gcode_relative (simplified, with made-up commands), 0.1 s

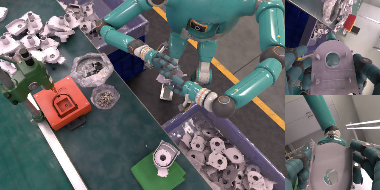R 501 -125 229, 63 72 30, 8 -44 90, 68, tips 0 -44 146, 12 39 147, -12 42 147. L 526 -150 210, -55 -76 -34, 8 -45 89, 73, tips 0 44 145, 12 -52 147, -12 -42 147. Camera 1014 -186 958, -48 -6 -88, -14 99 2

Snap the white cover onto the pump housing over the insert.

T1 G91 G1 X0.0 Y0.0 Z0.0 A0.0 B0.0 C0.0 S64.7
T1 M100 (thumb) 0.0 -1.3 0.1
T1 M100 (index) 0.0 1.9 0.5
T1 M100 (middle) 0.0 2.4 0.1
T2 G91 G1 X0.0 Y0.0 Z0.0 A0.0 B0.0 C0.0 S57.5
T2 M100 (thumb) 0.0 -1.1 0.3
